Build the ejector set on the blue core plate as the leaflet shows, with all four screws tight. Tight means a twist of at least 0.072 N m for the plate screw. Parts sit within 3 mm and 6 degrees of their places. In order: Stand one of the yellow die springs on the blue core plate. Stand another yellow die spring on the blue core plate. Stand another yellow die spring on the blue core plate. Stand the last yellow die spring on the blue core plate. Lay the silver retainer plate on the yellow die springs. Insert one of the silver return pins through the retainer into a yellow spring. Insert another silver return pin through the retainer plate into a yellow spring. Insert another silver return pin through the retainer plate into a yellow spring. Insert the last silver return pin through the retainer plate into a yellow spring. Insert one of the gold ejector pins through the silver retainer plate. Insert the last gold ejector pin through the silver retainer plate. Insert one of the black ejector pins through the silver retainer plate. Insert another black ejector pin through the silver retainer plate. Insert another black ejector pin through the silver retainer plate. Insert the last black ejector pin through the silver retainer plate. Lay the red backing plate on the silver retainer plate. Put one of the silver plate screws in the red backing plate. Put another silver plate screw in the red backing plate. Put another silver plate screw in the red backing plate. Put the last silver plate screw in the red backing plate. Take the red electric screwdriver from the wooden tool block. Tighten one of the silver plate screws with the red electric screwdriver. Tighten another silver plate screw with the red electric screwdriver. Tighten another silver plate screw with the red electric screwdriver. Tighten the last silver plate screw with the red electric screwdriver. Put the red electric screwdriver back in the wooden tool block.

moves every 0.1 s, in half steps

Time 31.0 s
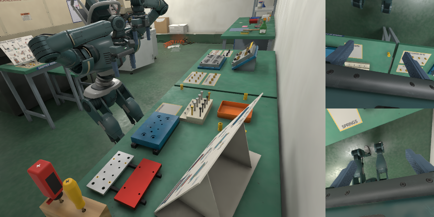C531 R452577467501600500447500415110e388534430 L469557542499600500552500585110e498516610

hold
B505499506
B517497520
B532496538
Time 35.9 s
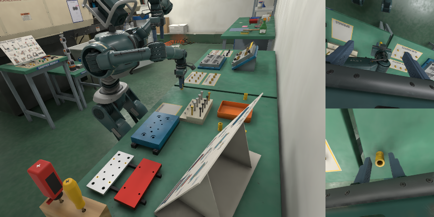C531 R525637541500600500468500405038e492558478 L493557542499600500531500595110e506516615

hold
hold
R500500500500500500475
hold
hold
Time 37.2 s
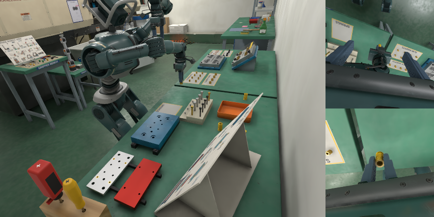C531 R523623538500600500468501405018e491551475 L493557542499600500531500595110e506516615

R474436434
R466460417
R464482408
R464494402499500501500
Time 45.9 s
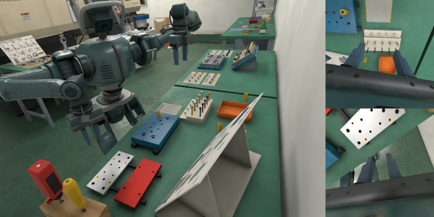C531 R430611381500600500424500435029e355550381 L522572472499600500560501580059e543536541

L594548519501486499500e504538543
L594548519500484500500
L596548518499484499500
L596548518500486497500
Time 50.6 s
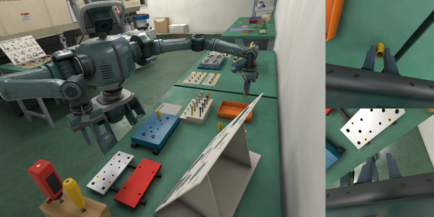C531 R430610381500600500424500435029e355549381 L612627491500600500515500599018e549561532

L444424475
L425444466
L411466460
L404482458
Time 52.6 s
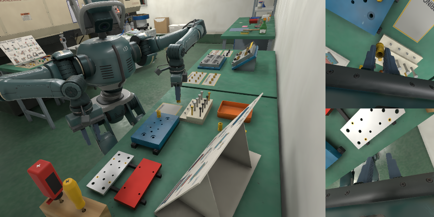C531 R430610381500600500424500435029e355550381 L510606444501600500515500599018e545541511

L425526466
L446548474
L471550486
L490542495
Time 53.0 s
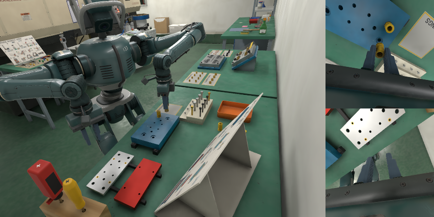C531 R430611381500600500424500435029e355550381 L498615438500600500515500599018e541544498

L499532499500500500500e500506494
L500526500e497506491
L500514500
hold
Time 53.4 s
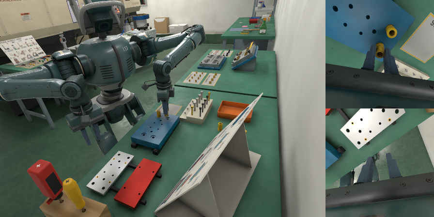C531 R430610381500600500424500435029e355550381 L497620438500600500515500599018e541546496

hold
hold
L501508499
L503516497
L504514499
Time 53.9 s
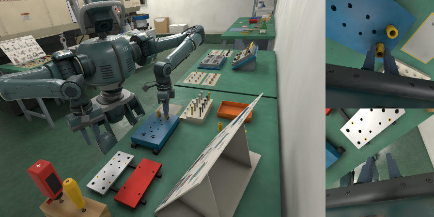C531 R430611381500600500424500435029e355550381 L498622438500600500515500599018e542547496

L503508500
L503506500
L503506500
L501506501
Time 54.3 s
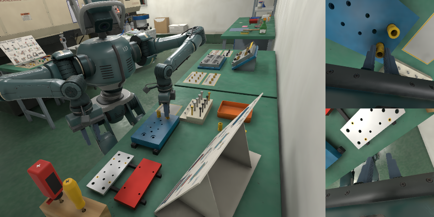C531 R430611381500600500424500435029e355550381 L498624438500600500515500599018e542548496

L500506500
L500504500
L500502500
hold
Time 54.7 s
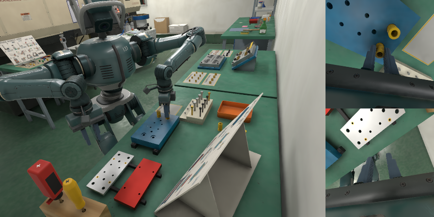C531 R430610381500600500424500435029e355550381 L498625438500600500515500599018e542548496

hold
R499482496 L500500500500500500511
R496466490500502500500
R495470488500514500500
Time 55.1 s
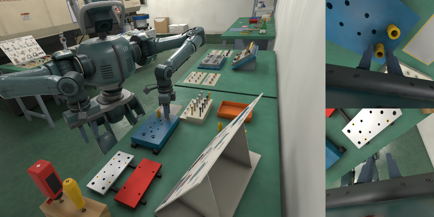C531 R430606380500600500423500437029e355549381 L498625438500600500515500599029e542548496

R495480488500528500500
R496488490500534500500
R499494493500534500500 L500496500
R499496496500534500500 L500480500
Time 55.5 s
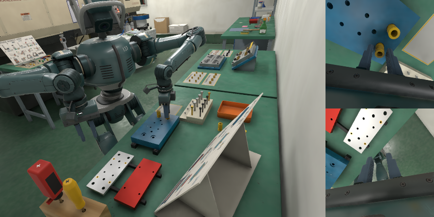C531 R429604378500600499409500458029e354549382 L498624438500600500515500599029e542548496

R497498494500536500500 L503462500
R497496491500536500500 L516456496
R496494490500534500500 L529460493500498500508
R496494490500534500500e500492503 L534478493500488500500
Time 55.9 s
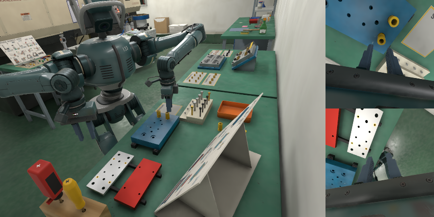C531 R428603376500600500401500485029e353549382 L503615437500600500513500599033e542545499

R496494490500534500500 L539496492500478500500
R498494489500534500500 L560506485500470500500
R496496490500534500500 L583512480500466500500e508506517
R497496491500534500500 L593512479500466500500
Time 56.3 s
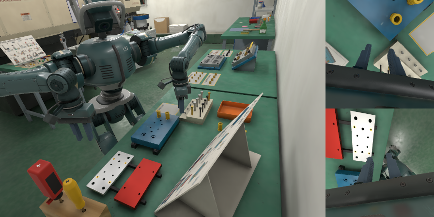C531 R427602374500600500400500508029e353548382 L515616434500600500493500600037e544546503

R497496494500534500500 L597512478500464500500
R499498496500534500500 L599512477500464500500
R499498496500534500500 L599512477499464499500
R497500494500530500500 L597512475499464499500
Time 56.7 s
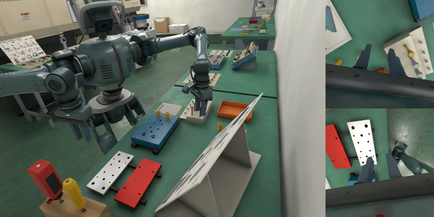C531 R427601373500600500407500537029e353548383 L540619429500600500463500593037e545549503

R499500496500522500500 L593512477499466499500
R499502493500512500500 L576510482499470499500
R496504490 L554506488500474500500
R496514490 L533504491500482500500
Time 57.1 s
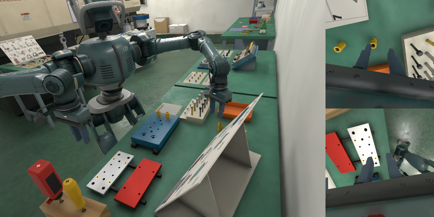C531 R426602371500600500410500544029e352548383 L555621426499600500443499582037e544553500

R497522491 L519506494499490499500
R499516496 L519518494
R499504499500500500500 L523530495
L516532496
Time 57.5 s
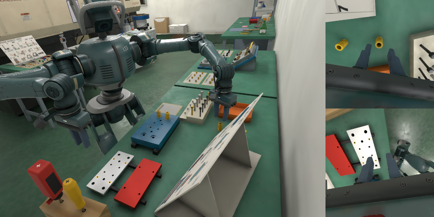C531 R426604370500600500410500544029e352549383 L559626425500600500441500581037e544555498

L506524497
L500512500
hold
hold
L499508499
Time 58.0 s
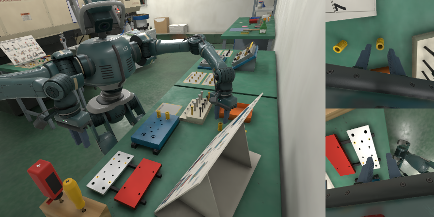C531 R426604370500600500410500544029e352549383 L559628425500600500441500581037e544557497

L497520500
L499528501
L500530500
L500526500
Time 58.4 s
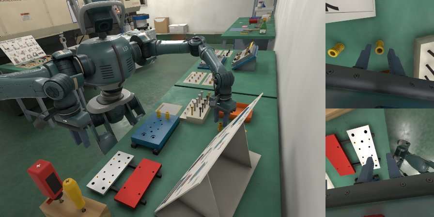C531 R426604370500600500410500544029e352549383 L559634425500600500441500581037e544560497

L500518500
L500510500e499500496
Le499496496
hold
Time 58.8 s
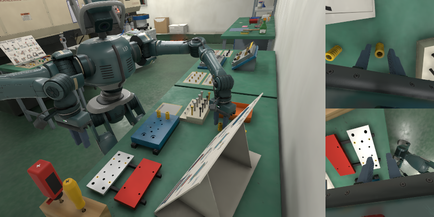C531 R426604370500600500410500544029e352549383 L559636425500600500441500581037e543560496

L500500500500500500475
hold
hold
hold
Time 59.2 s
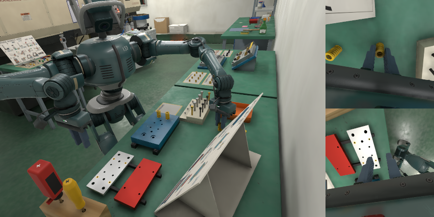C531 R426604370500600500410500544029e352549382 L559636425500600500441500581019e543560496

hold
hold
L500496500
L500482500
L499460499
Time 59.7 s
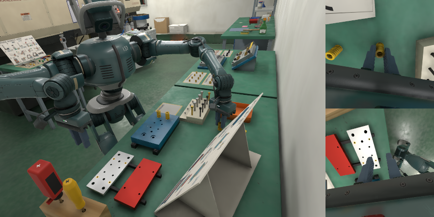C531 R426604370500600500410500544029e352549382 L559635425500600500441500581019e544560496

L486434497
L470418495
L447428487
L424448480
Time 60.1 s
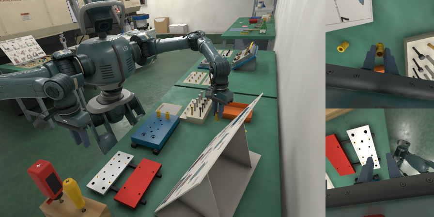C531 R426604370500600500410500544029e352549382 L552619423500600499441501581019e543552497

L407472477
L402488477e483478472
L400496475
L400496475501500501500
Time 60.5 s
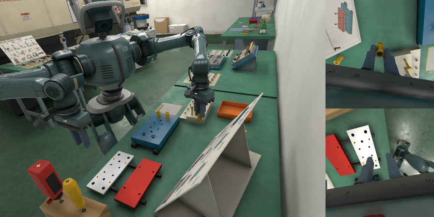C531 R426604370500600500410500544029e352549383 L531615417501600500441501581019e539547492

L400498475
L402498474
L400498475500500500500
L400498475
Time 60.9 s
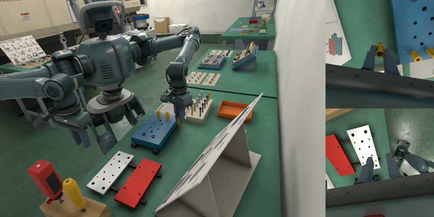C531 R426604370500600500410500544029e352549382 L509615411500600501441500581019e533546482

L400498475
L403500475e452490452
L414504478
L429510482
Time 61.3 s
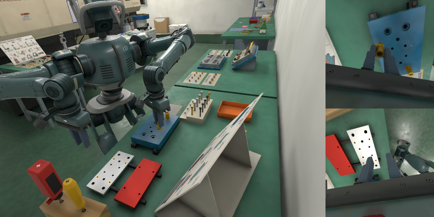C531 R426604370500600500410500544029e352549382 L488615406501600501441500581019e523544471

L455520487
L482528495
L496530498
L500526500
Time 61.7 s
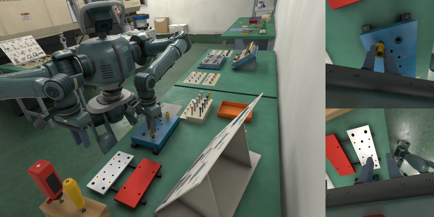C531 R426604370500600500410500544029e352549382 L482620404500600500441500581019e519547467

L500514500
hold
hold
L500504503
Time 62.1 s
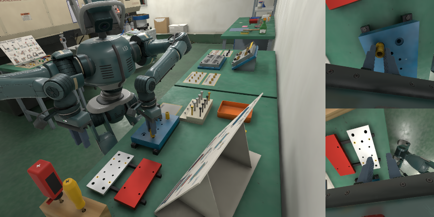C531 R426604370500600500410500544029e352549382 L481622404500600500441500581019e519548467

L501508504
L501508504
L503506503
L501506501
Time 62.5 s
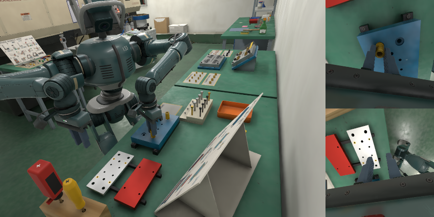C531 R426604370500600500410500544029e352549382 L482624405500600500441500581019e520549467

L500506500
L500504500
L500502500
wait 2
L500500500500500500510
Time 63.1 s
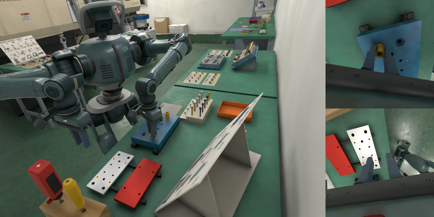C531 R426604370500600500410500544029e352549382 L482625405500600500441500581019e520549467

hold
hold
hold
L500488500
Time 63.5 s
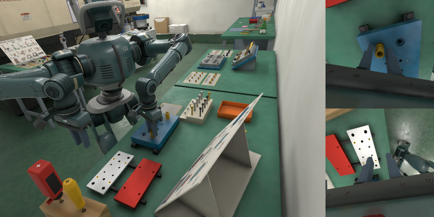C531 R426604370500600500410500544029e352549382 L482625405500600500441500581029e520549467

L500468500
L508454503500498500500
L522454509
L529466511499494501509
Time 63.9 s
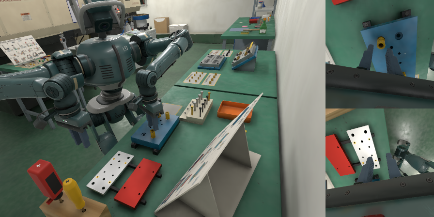C531 R426604370500600500410500544029e352549382 L484616406500600500440500580029e522545470

L524484508497488503500
L532496511494482505500
L556500519491476505500
L580500527490470507500
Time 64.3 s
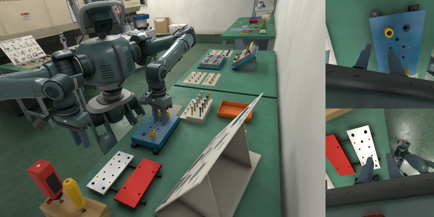C531 R426604370500600500410500544029e352549383 L493614409498600495430502571038e529544477

L588500530490466510500
L591500530488466511500e551502578
L592500532488466508500
L592500529488466508500
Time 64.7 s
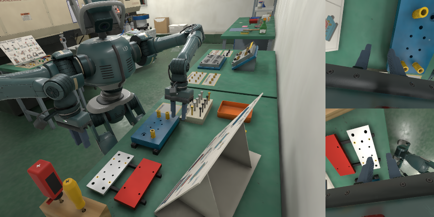C531 R426604370500600500410500544029e352549383 L513614416493599485413502550038e540544495

L594500522488466508500
L596500512488466508500
L598498499487466504500
L599498490486466499500
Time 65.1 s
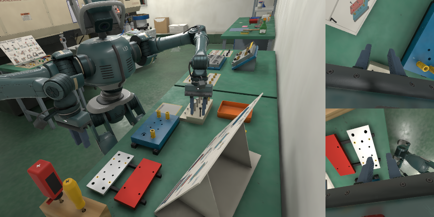C531 R426604370500600500410500544029e352549383 L535614419494596474403500526038e546548508

L601498480486464499500
L600500473486464499500e501508501
L602498471486466499500e499506493
L593498474486468499500
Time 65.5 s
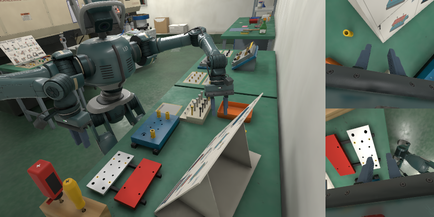C531 R426604370500600500410500544029e352549383 L557614414502593463400502498038e546551509

L577498477486468499500
L557498482486472499500
L540500487489474500500
L536508489492480500500
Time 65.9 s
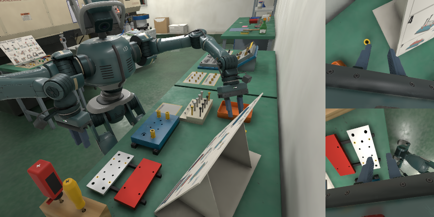C531 R426604370500600500410500544029e352549383 L571614410511589456403501476038e546553507

L540520487496490498500
L541536489
L531552493
L519556496
